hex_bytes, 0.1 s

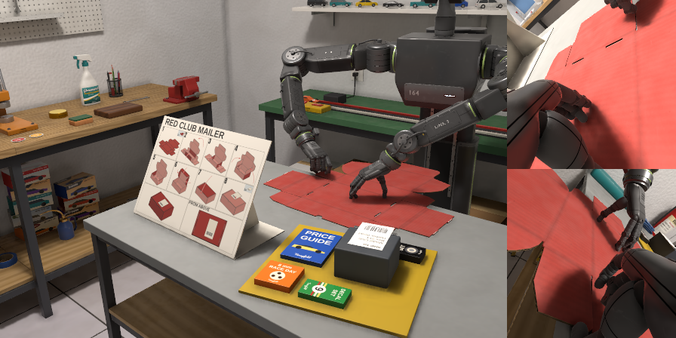R 203 637 1593, 10 98 -16, 51 -18 -84, 28, tips 14 11 91, 13 66 91, 5 36 62, -8 34 56, -18 32 50. L 320 632 1405, -3 100 0, 98 3 -17, 78, tips 14 8 103, 18 -89 104, 4 -75 105, -11 -90 102, -24 -88 86. Base. Camera 645, -1 36 93, 100 4 0

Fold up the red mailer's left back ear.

8018047E77ED807802D8E8078107ED8008008008008008008008008008008008008008008008008008000008008008008008008008017E47F3800800800800800800800800800
